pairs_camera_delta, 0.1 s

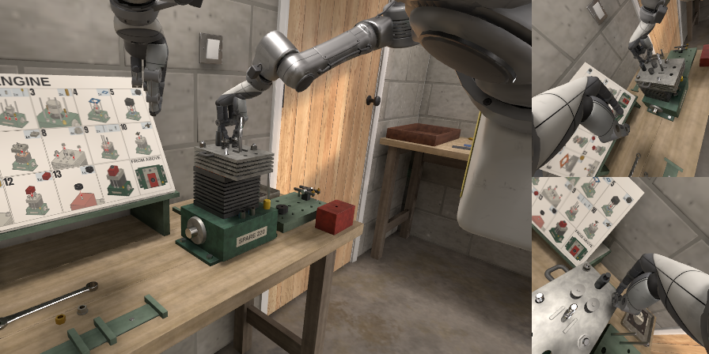R -88 -102 881, -5 96 29, -86 -19 47, 0, tips 17 41 134, 17 64 135, 7 47 73, -11 44 64. L -190 -123 599, -6 96 29, 20 30 -93, 11, tips 15 -31 134, 16 -70 136, 7 -47 80, -11 -44 71. Base. Camera 422, 6 -95 -29

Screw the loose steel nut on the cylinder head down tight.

R: position x=-1 y=+0 z=+0 rotation rx=-1.2 ry=+25.2 rz=+8.1 thumb thumb_x=+0 thumb_y=+9 thumb_z=-2 index index_x=+1 index_y=-8 index_z=-3 middle middle_x=+0 middle_y=+0 middle_z=-3 ring ring_x=+0 ring_y=+1 ring_z=-3 | L: position x=-1 y=+0 z=+0 grip=-1 thumb thumb_x=+0 thumb_y=+0 thumb_z=+0 index index_x=+0 index_y=-1 index_z=+0 middle middle_x=+0 middle_y=+0 middle_z=+0 ring ring_x=+0 ring_y=+0 ring_z=+0 | base forward=+0 left=+0 turn_left=+0.0
